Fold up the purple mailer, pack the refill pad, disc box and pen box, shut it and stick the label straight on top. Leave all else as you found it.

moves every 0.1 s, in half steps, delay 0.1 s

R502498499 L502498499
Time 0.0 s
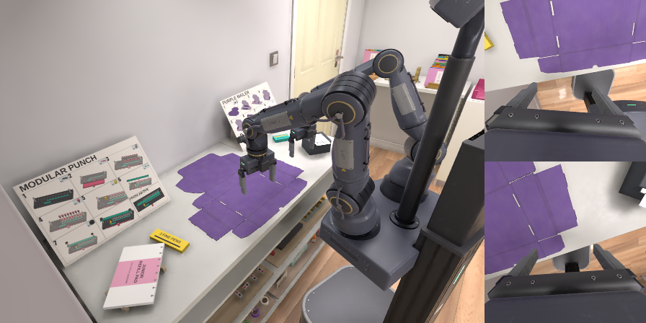C532 R561658518500600500584500554110e626560498 L509646444500600500584500554110e557551394

B501501505
B502505516
B503510532
B505514546
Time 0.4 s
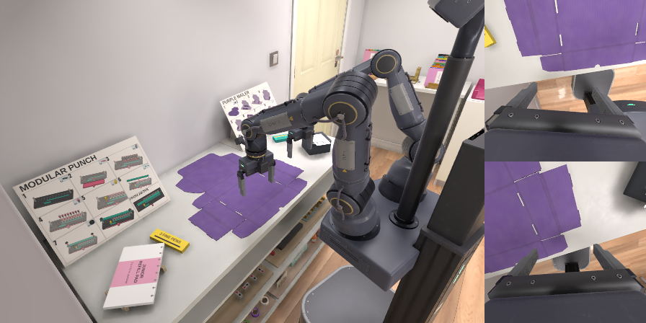C532 R558658517500600500583500556110e623560498 L508646441500600500583500556110e557551392

B506518559
B507521566
B507521569
B506520566
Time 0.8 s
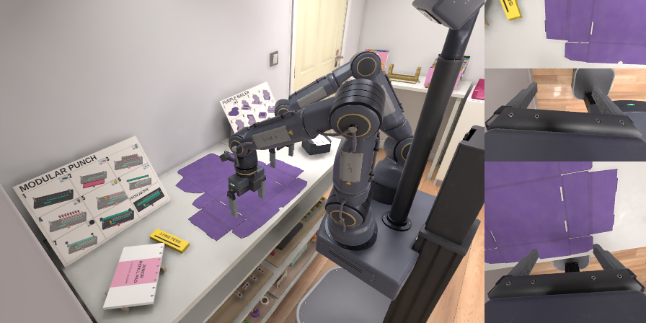C532 R534658499500600500571500571110e604560494 L498646415500600500571500571110e556551379

B506519563
B505516552
B504512540
B503508526
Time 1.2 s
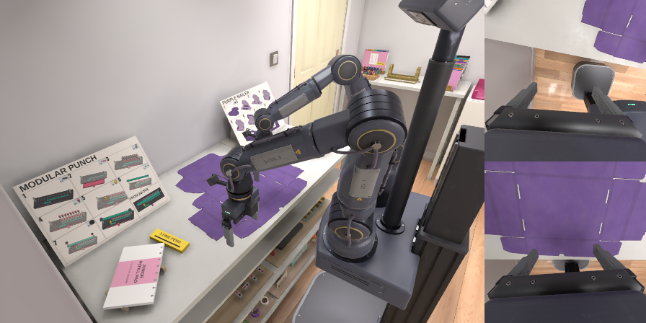C532 R515658479500600500557500582110e585560486 L495646390500600500557500582110e559551364

B501503511
hold
hold
hold
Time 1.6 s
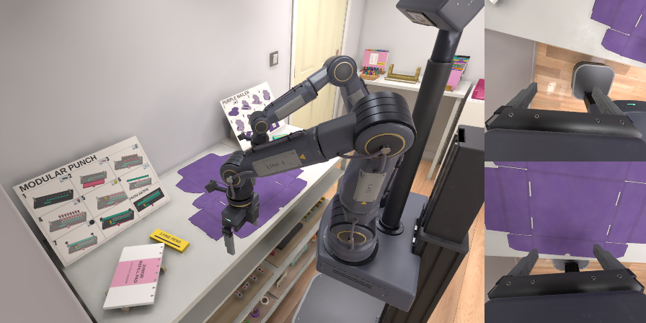C532 R512658475500600500554500584110e580560484 L495646386500600500555500584110e560551360

hold
hold
hold
R509504501500484500490 L502506527500506500470
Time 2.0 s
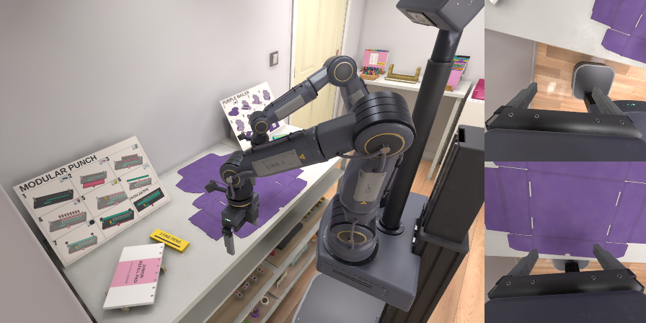C532 R512658475500600500554500584110e580560484 L495646386500600500555500584110e560551360

R513508502500470500500 L499514555500514500500
R518514503503464501500 L496522579500516500500
R521516501503462501500 L494526592500516500500
R523518501502462499500 L495528601501516502500
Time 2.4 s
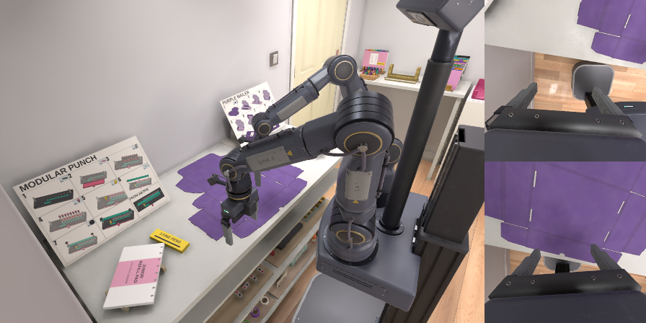C532 R515660475500600501535499594100e581560485 L494650399501600500562500578104e553552363

R524518503500464500500 L496528602501516502500
R524518503500464500500 L497528602501516502500
R524518503503464501500 L495528601502518499500
R523518501503464501500 L494528599502516499500
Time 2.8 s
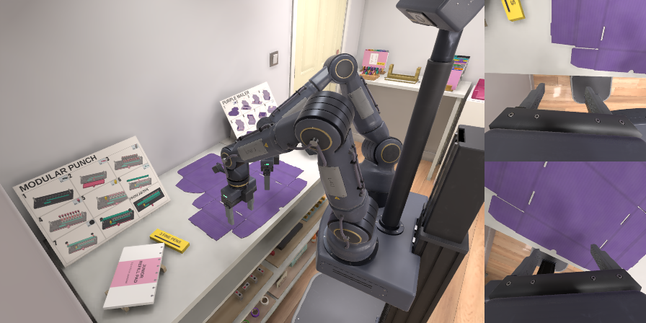C532 R519665476500600502508498600100e582560488 L493656420500600499571500570080e539554372

R523518499502462499500 L495528601501516502500
R521518501500464500500 L496528598501516502500
R523518501500464500500 L496528598502516499500
R523516501503464501500 L494528599502516499500
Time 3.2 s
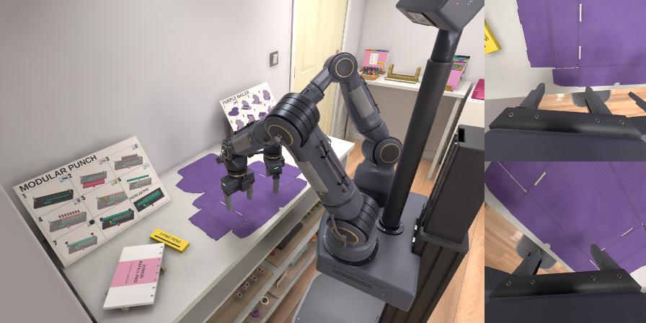C532 R524669476499600502480497598100e583560491 L491663442500600500579500561080e526558386

R523518501503464501500 L495528601501516502500
R523518501502464499500 L497528600501516502500
R521516501500464500500 L497528600501516502500
R521516501500464500500 L494528599502516499500
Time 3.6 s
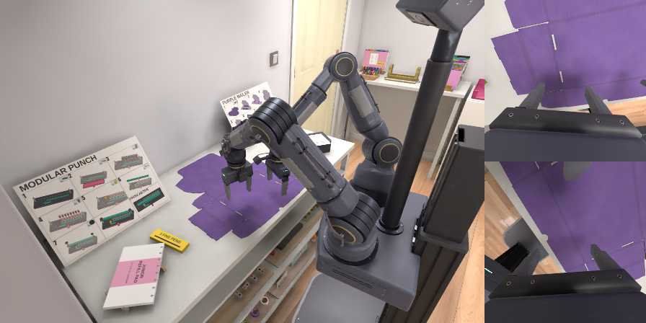C532 R529673476498600503454496589100e584560493 L490670464500600499586500551080e517566403

R521516501502464499500 L494526597502516499500
R517512501503464501500 L494526592501516502500
R512508498501468502500 L496524585501516502500
R508504499500480500500 L496520571503516501500
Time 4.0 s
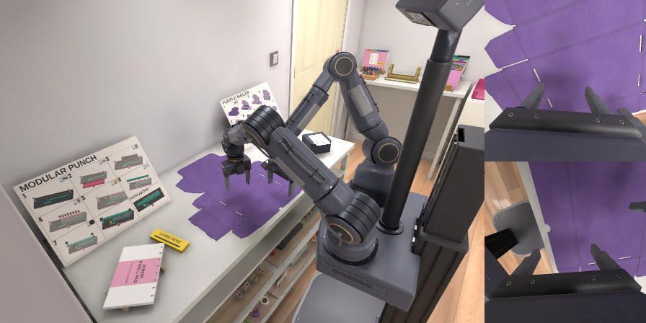C532 R532676476496600503432495573100e584561495 L488676485500600499592500540080e513577420

L497516554503514501500
L499508528500508500500
hold
hold
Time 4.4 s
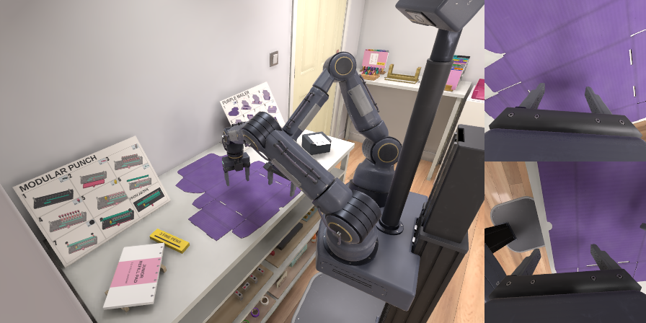C532 R533677477496600503427495569100e584561496 L487679495500600499595500532080e512585429

hold
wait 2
R501498497 L503498497
L503496497
hold
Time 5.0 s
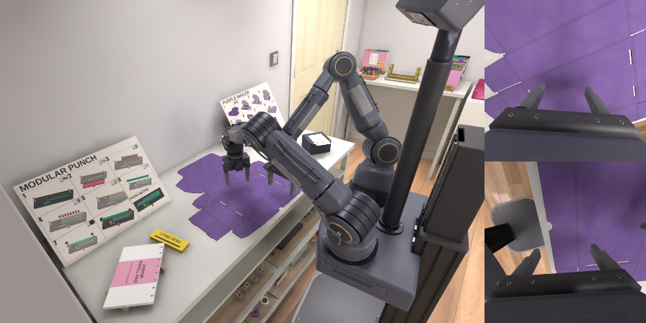C532 R533677477496600503428495569100e584561496 L488679495500600500595500532080e512585429

hold
hold
R502512499 L502536499
R501524502 L502568499
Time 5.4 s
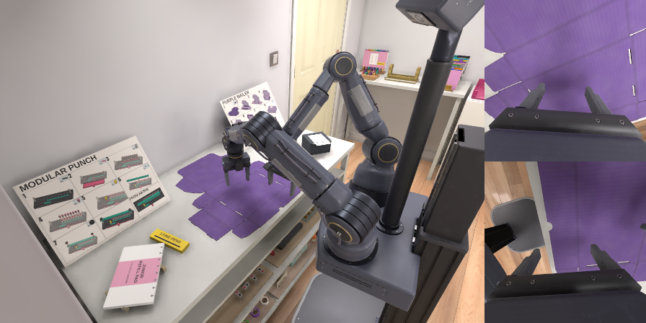C532 R533677476496600503428495569100e584561496 L488679495500600500595500532080e512585429

R499530503 L499560498
R499528503 L499530498
R500528500 L502516499
R500526500 L504512499
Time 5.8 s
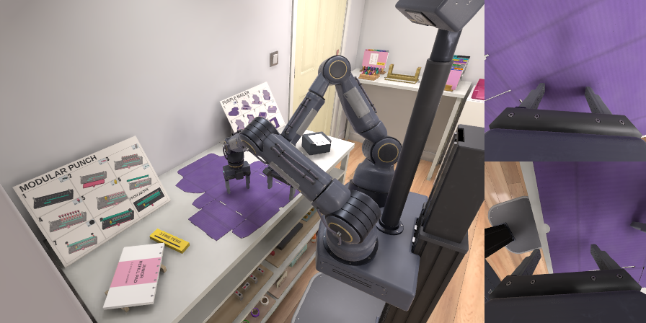C532 R532683477496600503428495569100e580563496 L488690495500600500595500532080e510590432

R500516500 L502508499
hold
hold
hold
R495510504 L501514497
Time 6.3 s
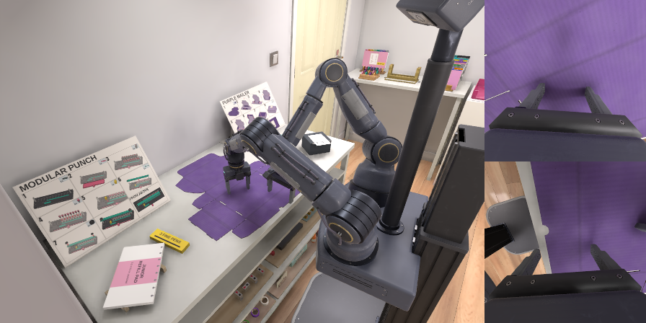C532 R532686477496600503427495569100e577565495 L488691495500600500595500532080e510591432

R492520507503500501500 L503518495
R494520506 L504524492
R495512504 L504530492
R492504507
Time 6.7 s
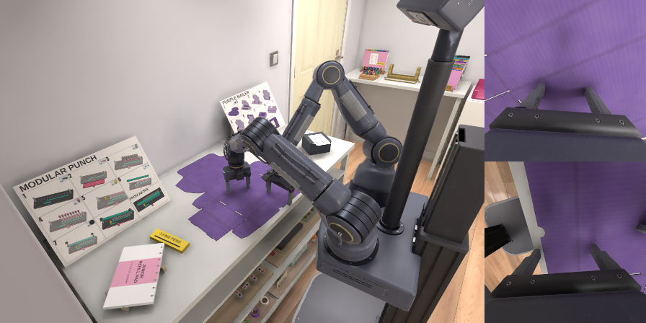C532 R531689478496600504428494569100e574567495 L488691495500600500595500532080e510591432

R489498510
R489490510
R489478510
R485460511
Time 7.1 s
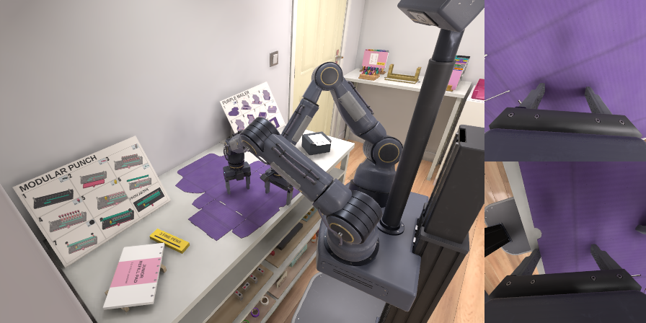C532 R530690479497600504427495569101e573568496 L487690495500600501595500532080e510591432

R485454511
R497476499
R512508486
R514530485
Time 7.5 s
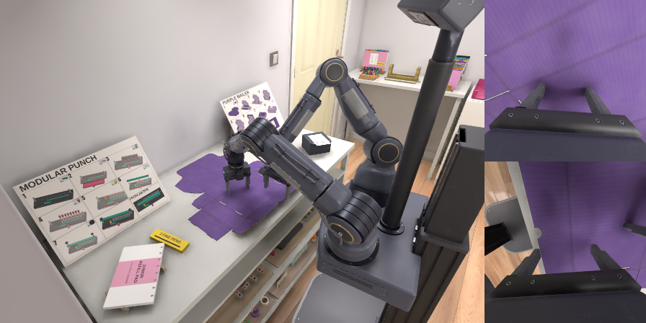C532 R529684480497600504427495568100e578566497 L487691495500600501595500533080e510591432

R504538494500500500500
R494524506
R488504514
R487484513
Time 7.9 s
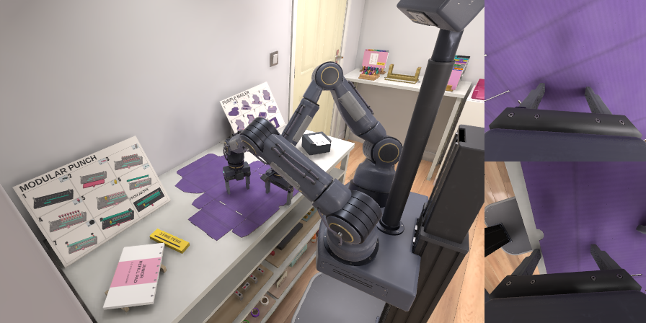C532 R530690479496600504427495569100e573568496 L487691495500600501595500533080e510591432

R485466513503500503500
R482450514510500511500
R476440518517500520500
R473438521521502525500
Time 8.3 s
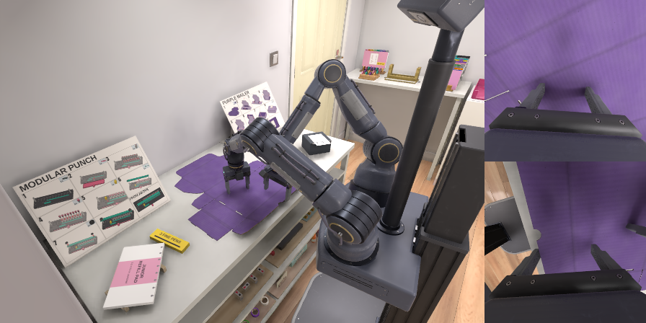C532 R528685481495600506427492568101e577566496 L487690495500600501594500533080e510591432

R471440526524502528500
R466450530526502529500 L509530489497504499500
R462462533524502528500
R459486536516500518500
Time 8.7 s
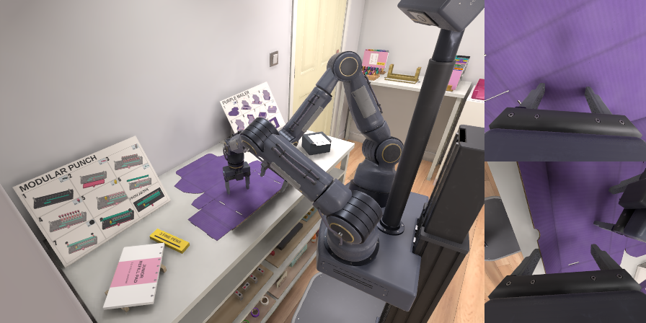C532 R523673485478595522431469565100e585558487 L487691495499600502594500533080e510591432

R460508538
R460516538
R465518535
R471522528
